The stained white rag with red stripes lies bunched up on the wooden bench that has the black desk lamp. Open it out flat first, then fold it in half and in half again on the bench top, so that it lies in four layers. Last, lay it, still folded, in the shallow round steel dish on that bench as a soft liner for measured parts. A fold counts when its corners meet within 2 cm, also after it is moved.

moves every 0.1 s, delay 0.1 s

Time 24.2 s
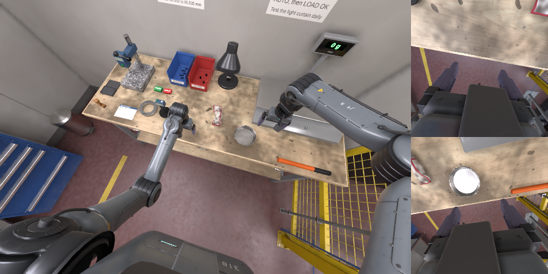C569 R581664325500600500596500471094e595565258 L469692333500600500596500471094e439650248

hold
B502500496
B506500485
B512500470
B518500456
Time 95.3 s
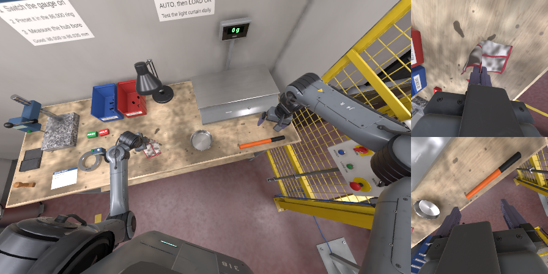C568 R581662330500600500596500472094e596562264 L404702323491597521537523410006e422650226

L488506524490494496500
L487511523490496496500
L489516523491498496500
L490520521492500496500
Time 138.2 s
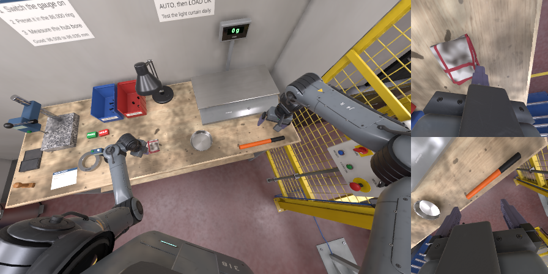C568 R581661330500600500596500472094e596562264 L402717310500600500473500404000e422650232

L495508502500510500500
L497509500500505500500
L500506499
hold
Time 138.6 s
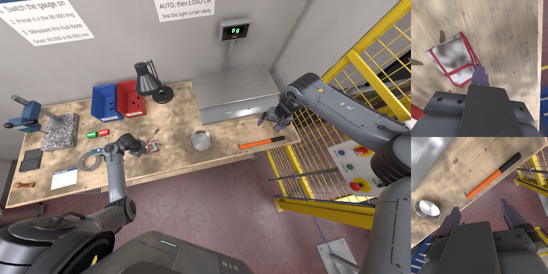C568 R581662330500600500596500472094e596562264 L400720310500600499463500407000e416650232

hold
hold
L497500499
L495501498
L496504498
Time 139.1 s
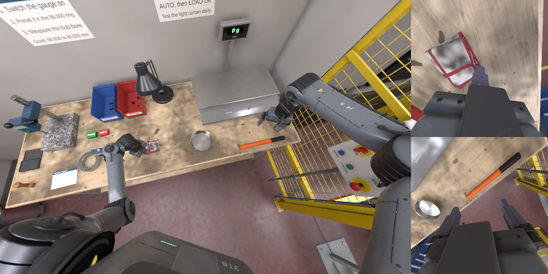C568 R581662330500600500596500472094e596562264 L400720310500600500464500407000e415649232

L498507498500500500518
L499505497
L499501496
L499500496
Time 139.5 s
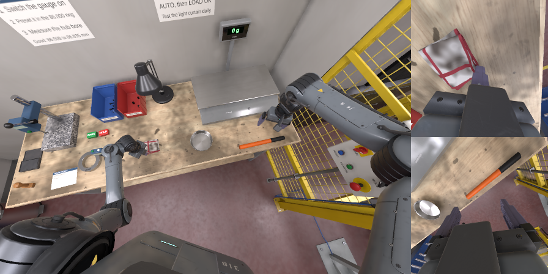C568 R581662330500600500596500472094e596562264 L399722308500600500463500407012e413649230

L498500496
hold
hold
hold
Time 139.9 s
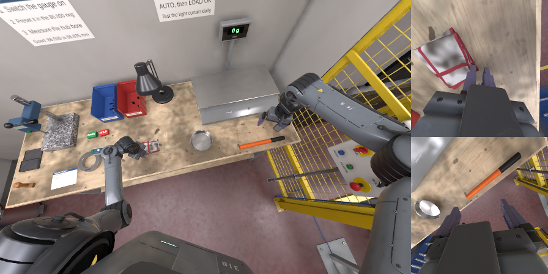C568 R581662330500600500596500472094e596562264 L398722307500600500463500407018e413649229

L500487502500498500500
L499477503500495500500e533505511
L500483503500485500500e533504506
L500493500500475500508e521503500
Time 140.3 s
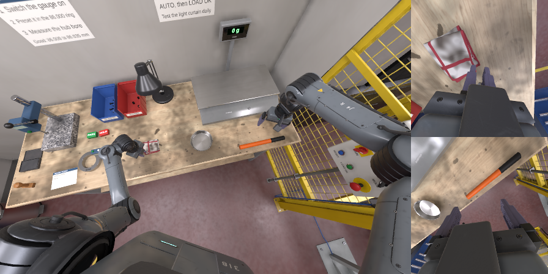C568 R581661330500600500596500472094e596562264 L398716308501600500475500403018e424651232

L499496500500470501500e512502497
L499496501499469501500e509501496
L500497502500470500500
L500497502500470500500
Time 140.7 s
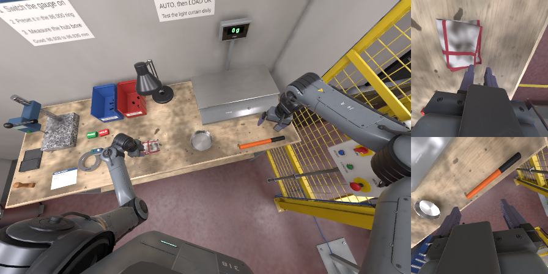C568 R581661330500600500596500472094e596562264 L398714309500600500521500402026e428651231

L499497501500469500500
L500497502500469500500
L499497501500470500500
L499497501500470501500
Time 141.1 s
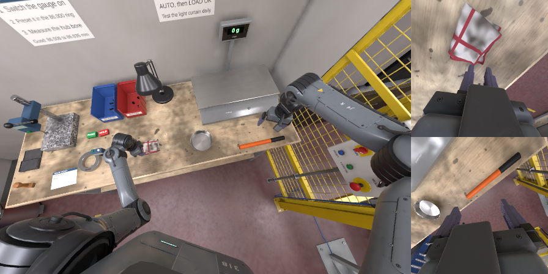C568 R581661330500600500596500472094e596562264 L397713309501600500564500423026e431651230

L499497501500470501500
L499497502500470500500
L500496502500470500500
L500496502500470500500
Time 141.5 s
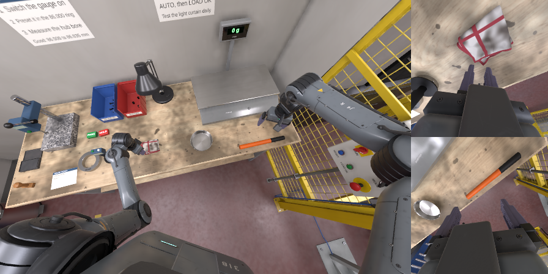C568 R581661330500600500596500472094e596562264 L397711310500600500592500460026e432651228

L499497502500470500500
L499497502500470500500
L499497502500470500500
L500498502500472500500
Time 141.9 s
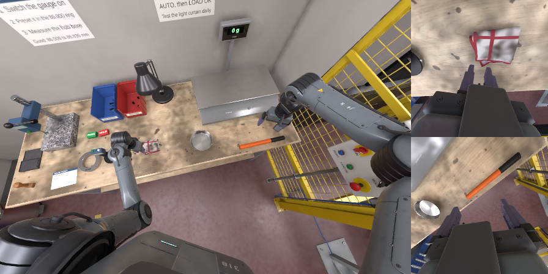C568 R581661330500600500596500472094e596562264 L397710311500600500600500507026e432651228

L500498501500483500500
hold
hold
L500501500500500500500
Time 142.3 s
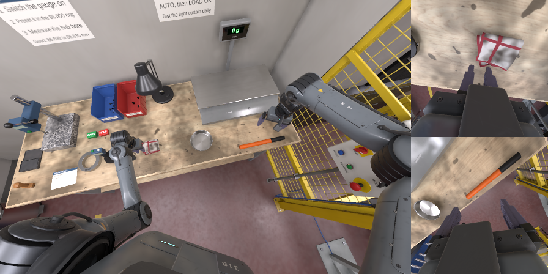C568 R581661330500600500596500472094e596562264 L397709311500600500598500522026e432651228

L500501500500502500495
L499501500500514501500
L498502501501526501500
L498502500502531500500
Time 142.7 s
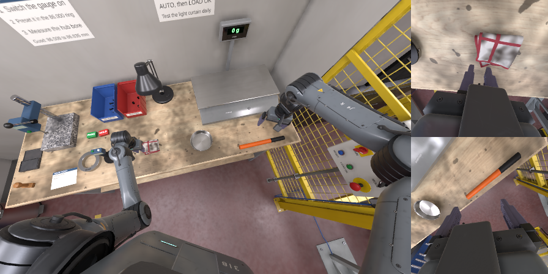C568 R581661330500600500596500472094e596562264 L396710311499600500600501501021e431651228

L499502500502532500500
L499503501501531501500
L498503501501531501500
L498502501501532500500
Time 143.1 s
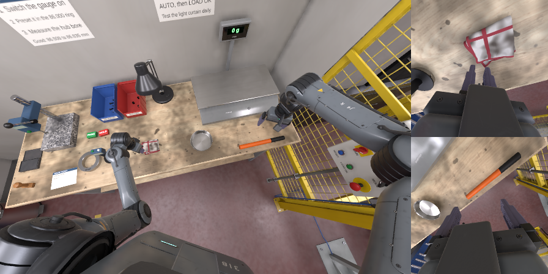C568 R581661330500600500596500472094e595562264 L396711311500600503589502454021e431651229

L499502500502531500500
L499502500502531500500
L499503499501531501500
L499503501501531501500
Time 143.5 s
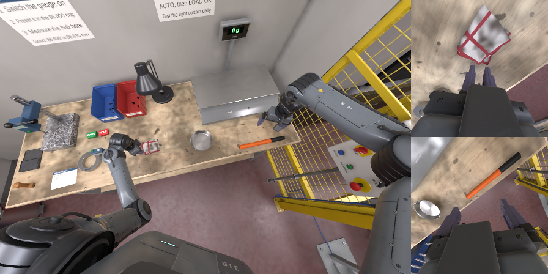C568 R581661330500600500596500472094e596562264 L395712311501600505557504418021e430651230

L499503500501531500500
L499502500501531500500
L499502501502531500500
L499503501502532500500
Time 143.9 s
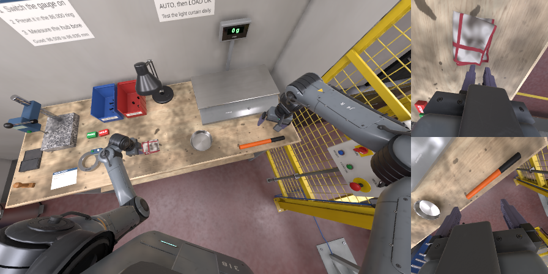C568 R581661330500600500596500472094e596562264 L395713311503600506511506401021e428651233

L499503500501531501500
L499503499501531501500
L499503499501531500500e491499505
L499503500501531500500e498499504
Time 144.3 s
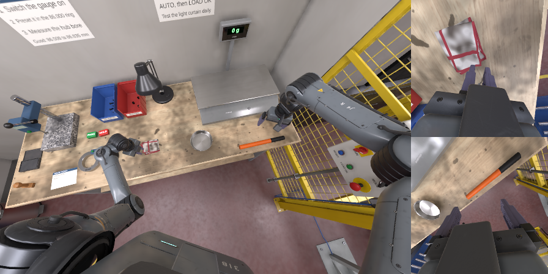C568 R581661330500600500596500472094e596562264 L394715311505600506463507407021e423650235

L500502501502531500500e501500503
L500502500502531500500e502500503
L499504500501530501500e497500502
L498511500501521501500
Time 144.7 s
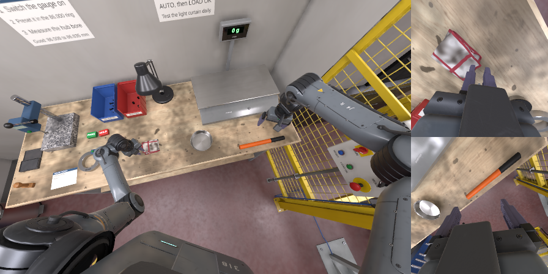C568 R581662330500600500596500472094e596562264 L394716311507600505424509435021e422650236

L497519500500511500500
L497520498500505500500
L499516500
L500509500
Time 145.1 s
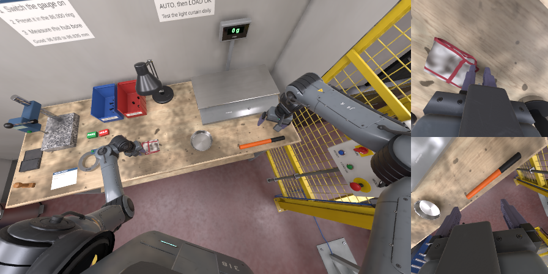C568 R581661330500600500596500472094e596562264 L393724311508600505418509444021e413649233

L501503500500499500493
hold
L501502500500500500500
hold
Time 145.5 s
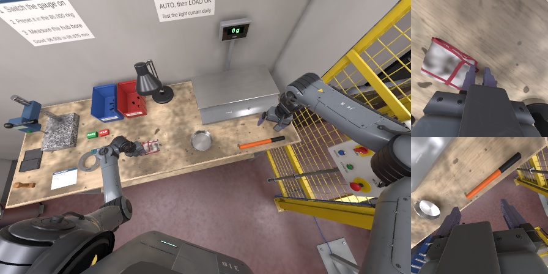C568 R581661330500600500596500472094e596562264 L394724312508600505418509444014e413649233

L500502498500500500486
L501502499501500499500
L502502500501500498500
L503502500502499497500
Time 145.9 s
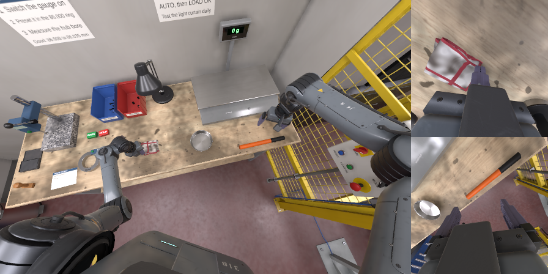C568 R581661330500600500596500472094e596562264 L394724312510599506418512444000e413649233

L504502501503499496500
L504502500
hold
hold
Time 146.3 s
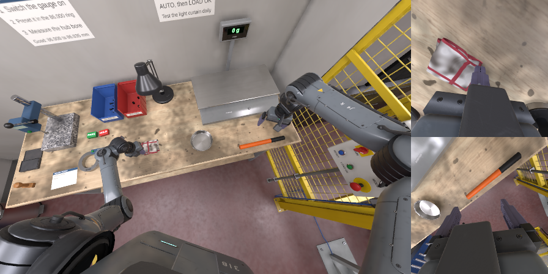C568 R581661330500600500596500472094e596562264 L395724313513599509419516444000e413649233

hold
L502496499
L502491499
L502489500
L501488500e512501506
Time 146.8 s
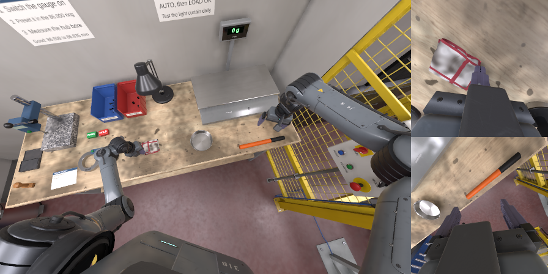C568 R581661330500600500596500472094e596562264 L395722312513599509419516444000e415649234

L503489498499495500500
L506492497499491500500
L508497496500489500500
L507502496500489500500
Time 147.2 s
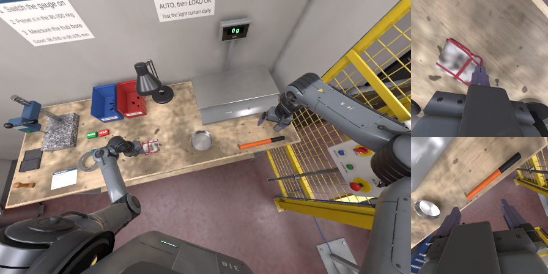C568 R581661330500600500596500472094e596562264 L397718311513599510424516437000e422650233

L504503497
L501500499500498500500
hold
hold
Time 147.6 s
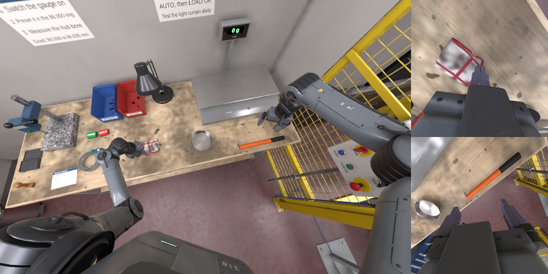C568 R581661330500600500596500472094e595562264 L398718310512599511430516430000e423651231

hold
L500501501e489499498
Le477497496
Le472496495
